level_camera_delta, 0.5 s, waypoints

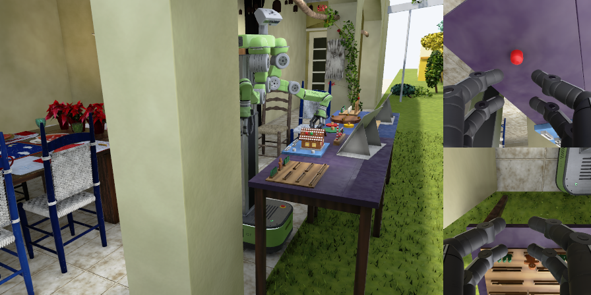R 118 433 1810, 0 100 -1, 46 1 89, 25, tips 18 -20 147, 18 21 147, -18 20 147, -18 -20 146. L 712 596 2554, -36 90 -24, 54 0 -84, 31, tips 18 24 147, 18 -23 146, -18 -23 147, -18 24 146. Base. Camera 1447, -1 27 96, 100 4 0

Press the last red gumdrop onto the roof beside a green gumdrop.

R499501499500500500499t500500499i500500500m500500500r500500500 L500507500501500498493t500495500i500504500m500506500r500495500 B500500500
